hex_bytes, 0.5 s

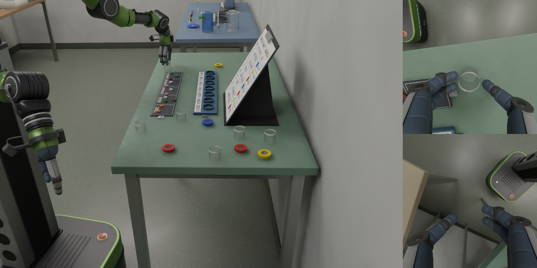R -368 535 721, 0 100 0, -52 0 85, 43, tips 0 -31 146, 12 30 147, -12 30 147. L -193 608 1864, 0 100 0, 26 0 97, 44, tips 0 31 145, 12 -30 147, -12 -30 147. Base. Camera 655, -1 49 87, 100 2 0

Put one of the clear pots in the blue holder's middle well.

8017F57FB800800800A608008008008008008008008008008067F9838800800800AA28007E27F68008167FF8008167FF800800800
